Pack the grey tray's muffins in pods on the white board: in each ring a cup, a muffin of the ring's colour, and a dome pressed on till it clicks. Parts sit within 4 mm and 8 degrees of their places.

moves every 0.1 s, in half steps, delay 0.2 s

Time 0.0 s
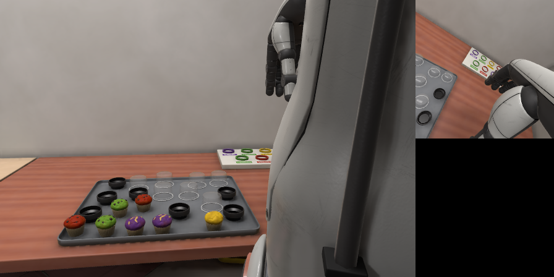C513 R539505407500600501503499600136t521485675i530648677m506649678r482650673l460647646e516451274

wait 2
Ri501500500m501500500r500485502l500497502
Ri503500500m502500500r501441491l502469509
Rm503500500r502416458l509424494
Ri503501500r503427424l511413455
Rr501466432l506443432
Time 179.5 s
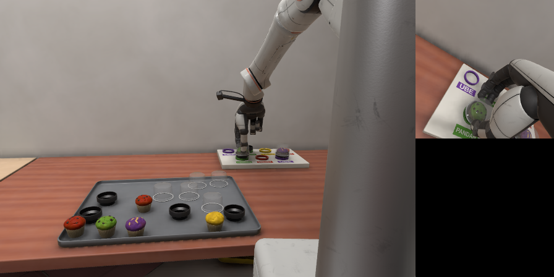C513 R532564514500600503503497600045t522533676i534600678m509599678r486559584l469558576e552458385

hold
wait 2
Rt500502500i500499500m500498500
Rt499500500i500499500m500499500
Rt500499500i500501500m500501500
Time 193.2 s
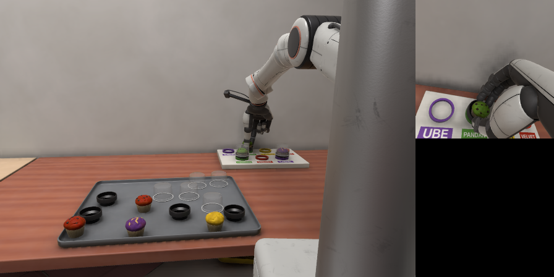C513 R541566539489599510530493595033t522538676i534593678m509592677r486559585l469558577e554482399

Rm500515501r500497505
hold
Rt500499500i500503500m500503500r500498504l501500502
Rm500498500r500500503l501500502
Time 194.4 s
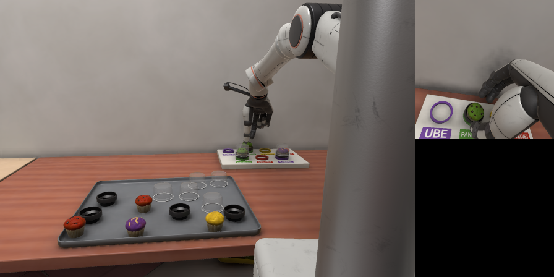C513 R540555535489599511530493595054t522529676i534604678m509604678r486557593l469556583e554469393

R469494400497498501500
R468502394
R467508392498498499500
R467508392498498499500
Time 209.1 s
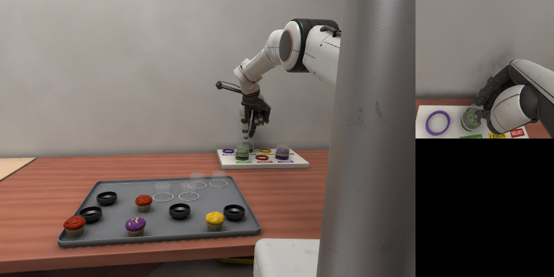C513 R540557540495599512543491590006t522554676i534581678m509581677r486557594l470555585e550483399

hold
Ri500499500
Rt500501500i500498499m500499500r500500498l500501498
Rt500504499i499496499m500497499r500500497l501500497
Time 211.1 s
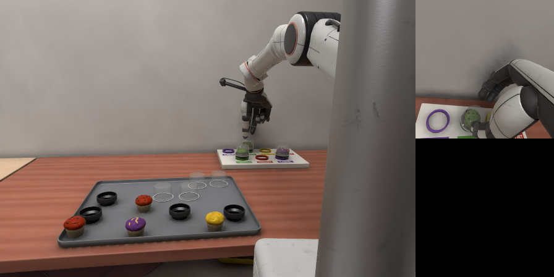C513 R541555540491599511535493594052t521530677i534604678m509603678r486557594l470555585e552480398

R502496497501494503500
R502498497501496503500
R502498497499496502500
R502500497499498502500
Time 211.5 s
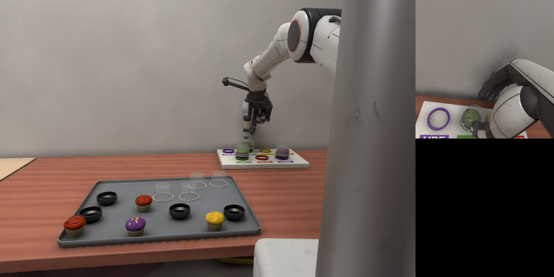C513 R541554539489599511531493595052t521530677i534604678m509603678r486557594l470555585e554478398

hold
R501498498
hold
hold
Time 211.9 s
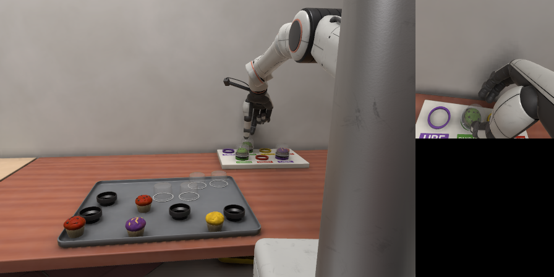C513 R541554540489599510531494595052t521530677i534604678m509603678r486557594l470555585e554479398

R501510498
R501520498
R501532498
R501534498
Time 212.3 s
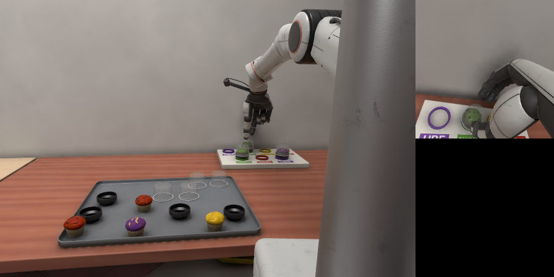C513 R541557539489599510531494595052t521530677i534604678m509603678r486557594l470555585e554480398

R500530496
R500520496
R501506498
hold
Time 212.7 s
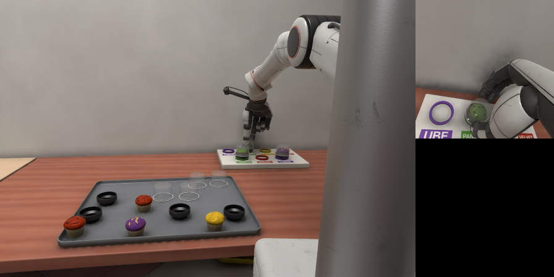C513 R541564539489599510531494595052t521530677i534604678m509603678r486557594l470555585e554481399

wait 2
Rt500507500i500495500m500494500
hold
Rt500507500i500495500m500494500
Rt500502499i500499499m500499499
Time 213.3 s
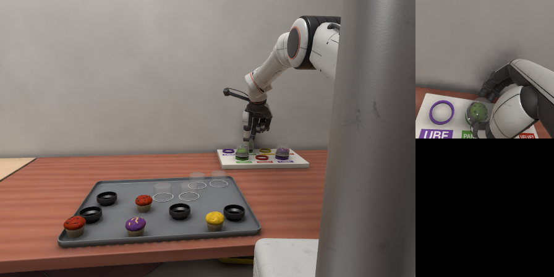C513 R541564540489599510531494595047t521532677i534602678m509601678r486557594l470555585e554482399

Rt501506498i500497499m500497498r500500497l500500498
Rr500500496l501500496
R501494498r500500496
R501488498m500498500r500500496l501501496
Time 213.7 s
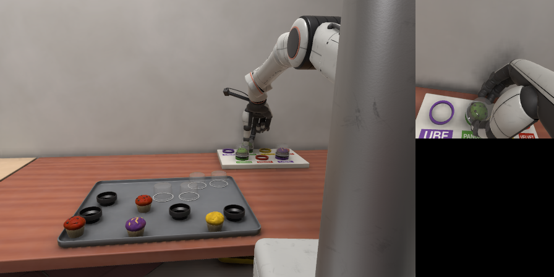C513 R541564540489599510531494595046t521533676i534601678m509599678r486557593l470556584e554482399

R501486498r500500496l500501496
hold
Rr499501497l500501497
hold
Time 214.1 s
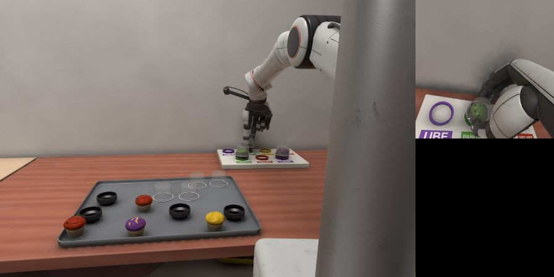C513 R541562540489599510531494595045t522533676i534601678m509599678r486557587l470557578e554481399

hold
Rm500497499r500502498
R502498497
R503498495
R503502495
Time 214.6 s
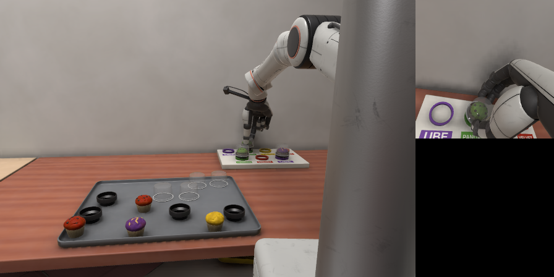C513 R541562540489599510531494595045t522533676i534601678m509599678r486559584l470557576e554481399

R502506497
R502508497
hold
hold
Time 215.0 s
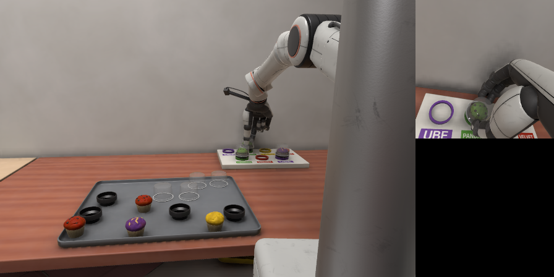C513 R541564539489599510531494595045t522533676i534601678m509599678r486559584l470557576e554481399

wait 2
Rt500503500i500499500m500499500
Rt500499500i500499500m500499500
Ri500501500m500501500
Rt500498500i500502500m500502500
Rt500498500i500503500m500503500
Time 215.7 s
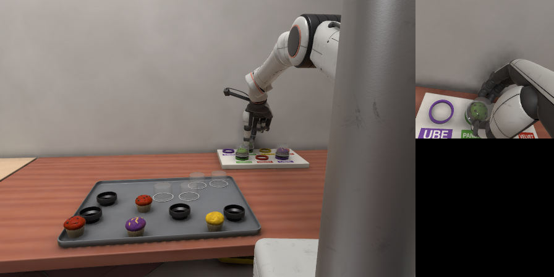C513 R541564539489599510531494595047t521532676i534601678m509600678r486559584l470557576e554481399

Rt500498500i500503500m500503500
Rt500498500i500501500m500503500r500499503l500499502
Rr500498506l501498504
R501490498t500499500r500499507l501497504
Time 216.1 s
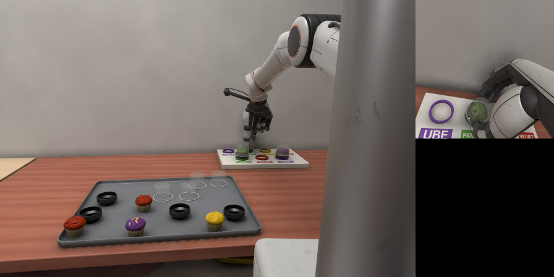C513 R541564539489599510531494595053t521530676i534605678m509603678r486559584l469557576e554481399

R501476498t500499500r500499506l501498504
R499450495r500500503l500500502
R497426486500498500500r500500503l500500502
R487424467l500501502
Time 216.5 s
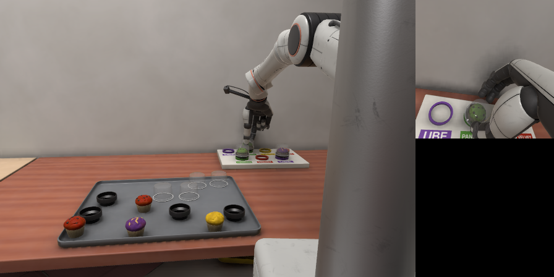C513 R541559539489599510531494595054t521529676i534604678m509604678r486557592l470554582e554479398

R476448439499496497500
R465472418499494497500l501501502
R459488405499492497500
R457500402498492496500
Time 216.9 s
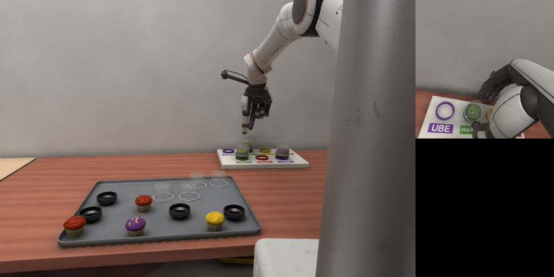C513 R536547527489599511528492596054t521529676i534604678m509604678r486557594l470555584e553461388

R456508399498492496500
R456508399498492496500
R458510400498492496500
R456510399497494498500
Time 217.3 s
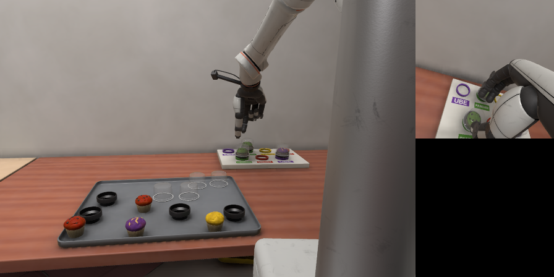C513 R526548506492599511522491597054t521529676i534604678m509604678r486557594l470556584e550446373

R455510400497494498500
R455510400498492496500
R458512400498492496500
R458512400498492496500
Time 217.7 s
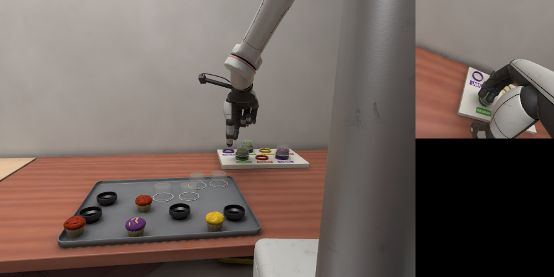C513 R515550482494599511516490598054t521529676i534604678m509604678r486557594l470556584e548437360

R456512399497492498500
R457512402497492498500
R456512399498492496500
R456510399499492497500
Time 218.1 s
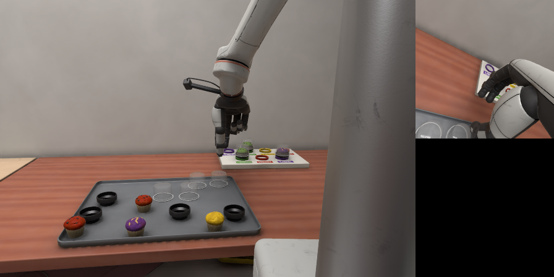C513 R507552463495599510511490599054t521529676i534604678m509604678r486557594l470556585e548431347

R456510399499492497500
R457512402497492498500
R457512402497492498500
R456512399498492496500
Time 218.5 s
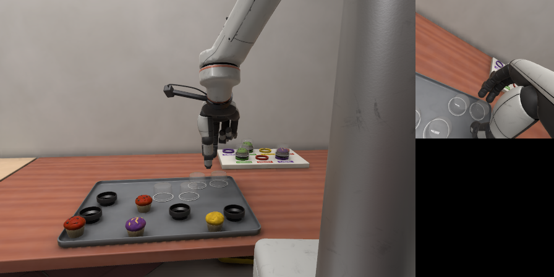C513 R497555441497599511505489599054t521529676i534604678m509604678r486557594l470556585e548428336

R457514402499492497500
R457516404499492497500
R460522411497494498500
R465526423497494498500
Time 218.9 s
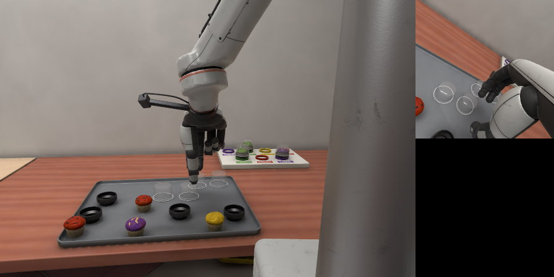C513 R488557419499599512499488599054t521529676i534604678m509604678r486557594l470556585e549426328

R477526449
R488522474
R496514491497498501500
hold
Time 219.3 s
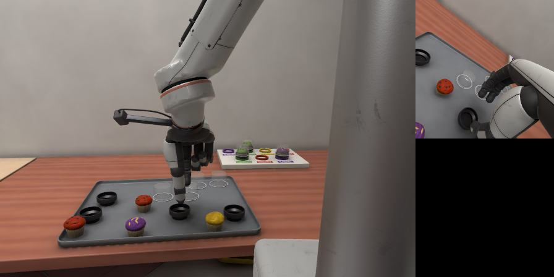C513 R482563407500599512497488599054t521529676i534604678m509604678r486557594l470556585e546427327

hold
hold
hold
hold
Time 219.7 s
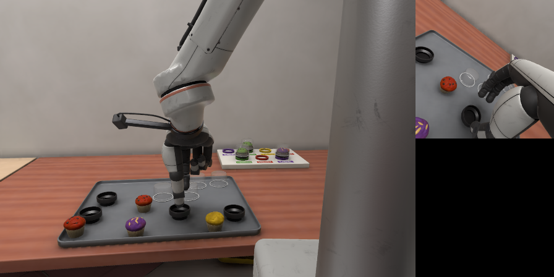C513 R482564407500599511496489599054t521529676i534604678m509604678r486557594l470556585e546427328

hold
R502500501
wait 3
R503510499
R503524499
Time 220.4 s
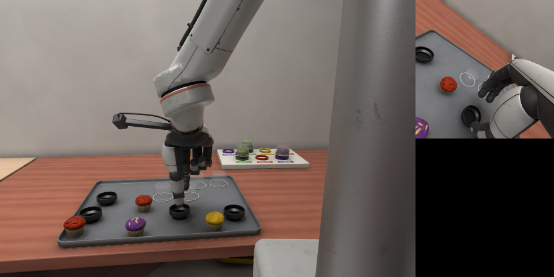C513 R482564407500599511496489599054t521529676i534604678m509604678r486557594l470556585e546427328

R503538499
R503542499
R503536499
R501522498
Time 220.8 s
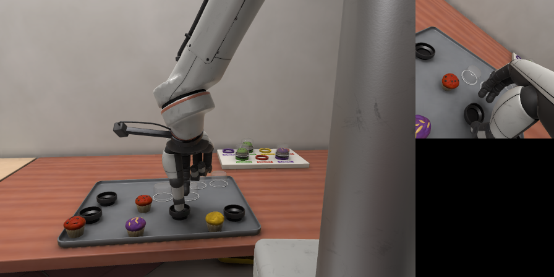C513 R482570407500599510496490599054t521529676i534604678m509604678r486557594l470556585e540429332

R501510498
hold
hold
hold
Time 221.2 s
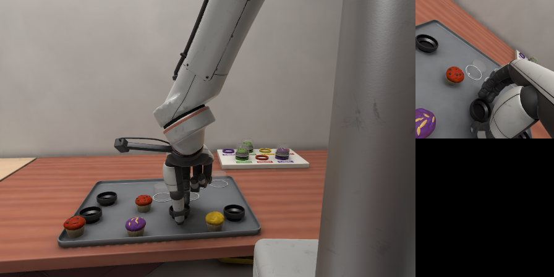C513 R482575407500599511496489599054t521529676i534604678m509604678r486557594l470556585e538430334

Rt500504500i499495500m500494499
hold
Rt500504500i500495500m500494500
Rt500499500i500499500m500496500
Rm500496500
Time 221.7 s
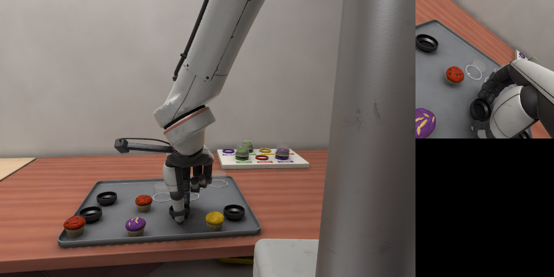C513 R482575407500599511496489599047t521531676i533600678m509599678r486557594l470556585e538430334

Rt500501500i500499500m500499500
Rt501507499i500497499m500499499r500500497l500500498
Rt501508499i500496499r500500496l500500496
R503490499m500498499r500500496l501500496
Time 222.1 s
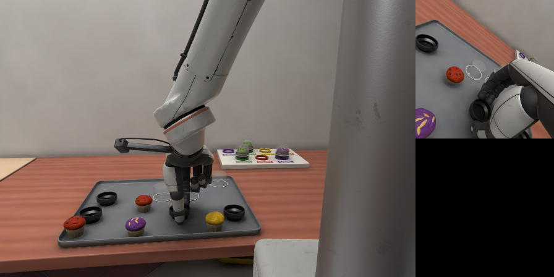C513 R482575407500599511496489599046t521531676i534599678m509597678r486557593l470556584e538430334

R503476499r500500496l501501496
R505458510r500500496l501501496
R512444535500502500500r499500496
R520446561500504500500r499501496l500501497
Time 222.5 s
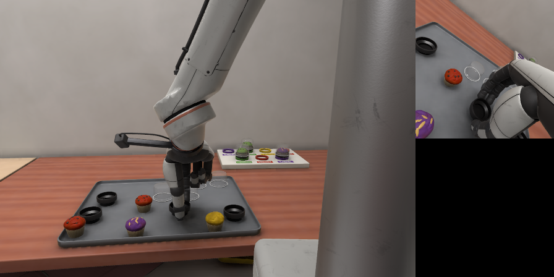C513 R482570408499599511496489599044t521532676i534599678m509597677r486557588l470557579e541428331

R527462584500506500500
R532478598500506500500r500501497l500501497
R533490601500506500500
R533494601503506499500r500502498l500501498
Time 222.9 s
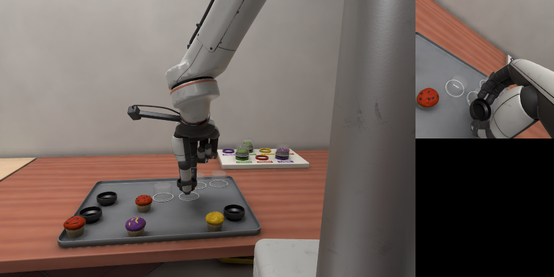C513 R487561425500600510499490600044t521532676i534599678m509597677r486558584l470558576e545428334

R533496601503508499500
R534498599502508501500
R534498602503508499500
R533496601504506500500
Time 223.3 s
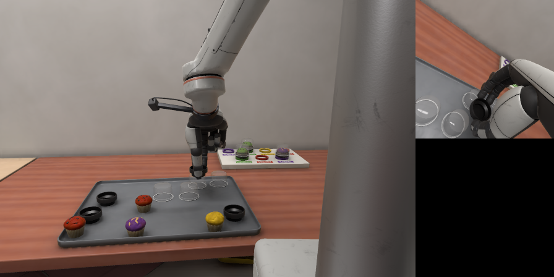C513 R495561450500600509505491599044t521532676i534599678m509597677r486559582l469559574e543432345

R531496600504506500500
R533498601503508499500
R533498601503508499500
R533498601504506500500
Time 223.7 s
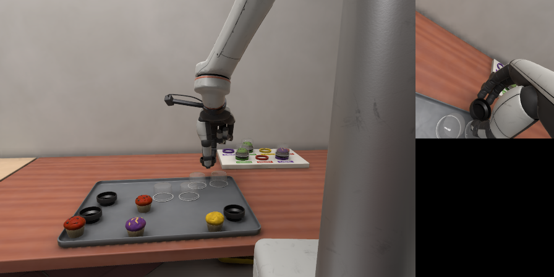C513 R501561470501600509509491599044t521532676i534599678m509597677r486559582l469559574e541438358

R533496601504506500500
R531496600502506501500
R531496600502508501500
R533498601504508500500
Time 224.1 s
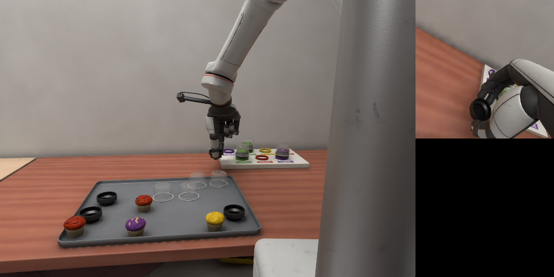C513 R508560493501600509513491599044t521532676i534599678m509597677r486559582l469559574e541447371

R531498600504506500500
R530498602503506499500
R531500603503508499500
R529506595504506500500
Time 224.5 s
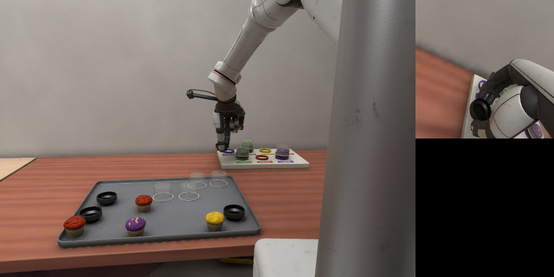C513 R515560518502600509519491598044t521532676i534599678m509597677r486559582l469559574e541461385

R526510581504506500500
R522512569
R515518549504504500500
R509522528
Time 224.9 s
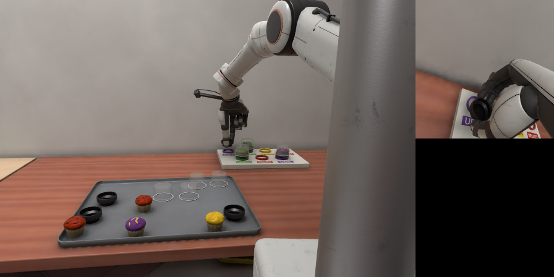C513 R521562536502600509522491597044t522532676i534599678m509597677r486559582l469559574e542481396

R502512513
hold
R501498498
hold
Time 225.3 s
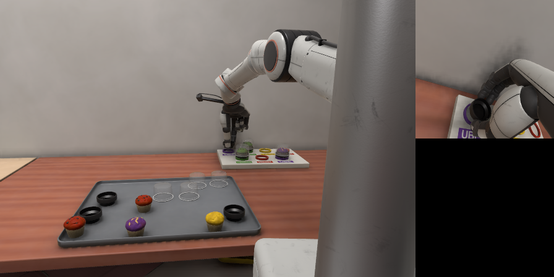C513 R521565538502599510523490597044t522532676i534599678m509597677r486559582l469559574e542488399

hold
hold
hold
R500496496
hold
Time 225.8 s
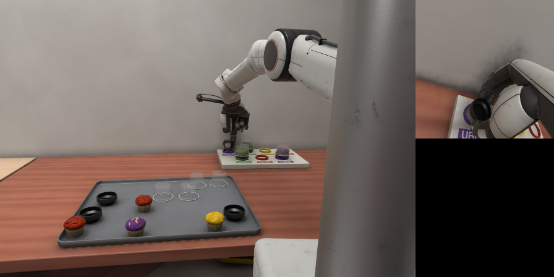C513 R522565538502599511523489597044t522532676i534599678m509597677r486559582l469559574e542488399

hold
hold
R501510498
R501520498
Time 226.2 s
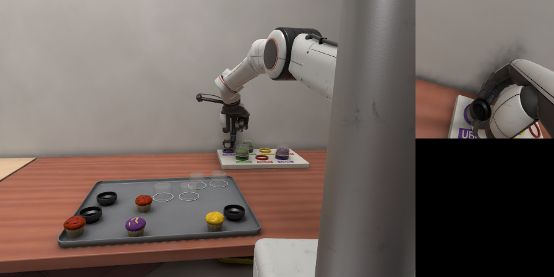C513 R521565538502599511523489597044t522532676i534599678m509597677r486559582l469559574e542487399

R501524498
R504516498
R504508498
hold
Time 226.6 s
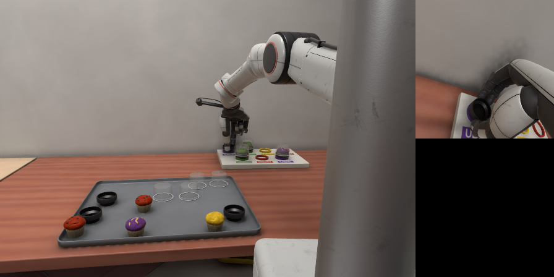C513 R521570538502599510523489597044t522532676i534599678m509597677r486559582l469559574e542489399

hold
Rt500504500i499497500r500501499
Rt500501500i500499500m500499500r500500499
Rt500499500i500501500m500501500r500499500
Rt500499500m500502500r500500501
Rt500498500i500502500m500502500
Rt500498500i500503500m500503500
Rt500497500
